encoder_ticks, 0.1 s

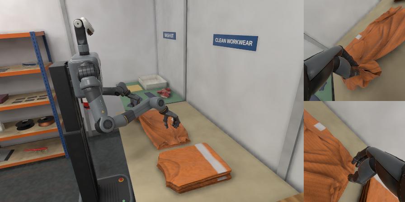R joints 4 26 -24 107 12 -67 23, 542 -205 138, -4 -2 -100, 99 15 -4, 34, tips 17 21 123, 26 72 125, 6 72 125, -15 72 121. L joints -32 28 -25 132 -5 -56 27, 367 210 129, 0 -1 -100, -100 9 0, 0, tips 17 -33 125, 24 -50 125, 6 -50 126, -13 -48 121. Torso joints 819. Base. Camera 181 -1274 791, 20 90 -38, 97 -24 -6
2093,2340,1779,3260,2184,1291,2305,34,17,21,123,26,72,125,6,72,125,-15,72,121,1688,2369,1761,3546,1995,1405,2356,0,17,-33,125,24,-50,125,6,-50,126,-13,-48,121,819,0,0,2048

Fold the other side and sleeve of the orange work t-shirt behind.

2112,2329,1741,3259,2187,1284,2284,35,17,21,124,26,73,124,6,72,125,-15,72,121,1687,2369,1761,3546,1996,1406,2356,0,18,-50,120,23,-41,121,6,-44,123,-12,-48,121,819,0,0,2048
